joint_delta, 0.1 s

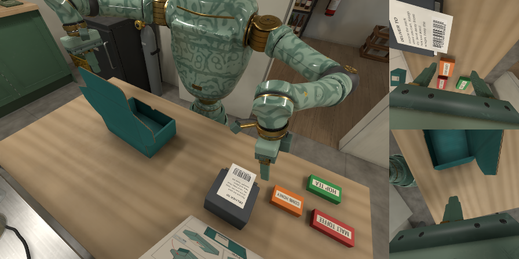R joints 108 52 -82 102 144 -121 8, 492 -247 202, 1 13 -99, 100 -9 -1, 0. L joints 85 64 -68 100 125 -140 -6, 490 434 119, -1 29 -96, -100 0 1, 81. Torso joints 284. Base. Camera 829 379 550, -58 -33 -74, -52 86 2

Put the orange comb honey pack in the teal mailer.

R500500500500500500500501 L444501544429395552390500 B500500500
